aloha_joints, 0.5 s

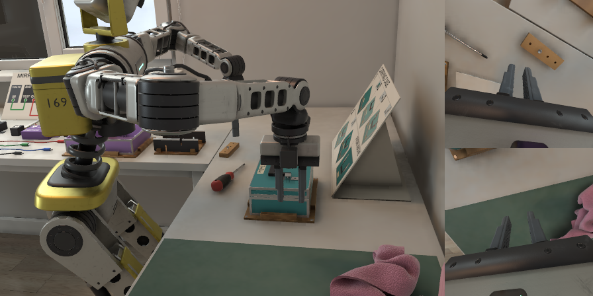R joints 100 59 -108 109 -88 80 -27, 421 -269 132, 0 0 -100, 97 -25 0, 30. L joints 101 73 -117 124 84 -75 49, 342 299 88, -1 0 -100, 3 100 0, 16. Torso joints 351. Base. Camera 281 -1114 552, 1 94 -34, 100 -3 -6
[1.755, 1.279, -2.034, 2.164, 1.459, -1.305, 0.856, 0.15, 1.752, 1.035, -1.877, 1.896, -1.531, 1.396, -0.472, 0.28, 0.351, 0.000, 0.000, 0.000]

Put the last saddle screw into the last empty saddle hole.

[1.707, 1.435, -2.066, 2.178, 1.376, -1.274, 0.772, 0.15, 1.752, 1.034, -1.877, 1.897, -1.531, 1.397, -0.471, 0.28, 0.351, 0.000, 0.000, 0.000]
